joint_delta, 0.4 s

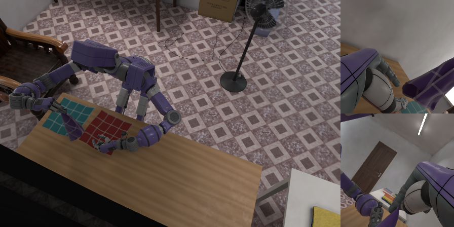R joints 118 28 -47 71 144 -82 -53, 501 -12 1179, -23 67 -70, -23 67 71, 0, tips 4 52 121, 20 34 119, 6 47 62, -10 43 56. L joints 67 63 -37 106 135 -39 15, 506 124 968, -24 -95 -21, -97 24 0, 13, tips 15 -27 124, 15 -66 125, 7 -43 74, -10 -40 66. Torso joints 328. Base. Camera 826 741 2184, -47 -22 -86, -44 90 1

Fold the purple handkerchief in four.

Rt512507499i500501500m500497501r500499500 L560450415538419584585491t501494499i501504499m500500499r500500499
